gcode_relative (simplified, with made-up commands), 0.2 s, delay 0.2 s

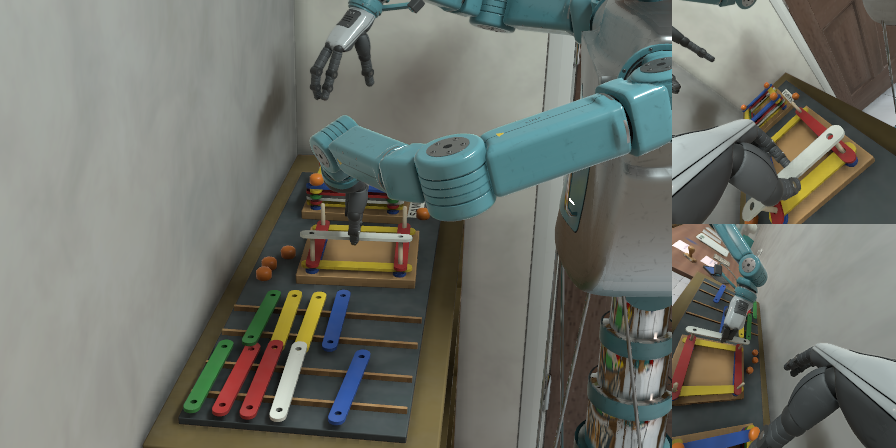R 524 -211 282, 1 0 -100, 64 77 0, 96, tips 15 -12 123, 21 106 124, 4 106 125. L 483 23 99, 0 0 -100, -1 100 0, 8, tips 15 -31 124, 15 -63 125, 6 -45 63. Base. Camera 317 1619 834, 11 -91 -41, -99 -12 -1

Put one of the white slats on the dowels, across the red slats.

T2 G91 G1 X0.1 Y0.3 Z-2.0 A0.0 B0.0 C0.0 S0.0
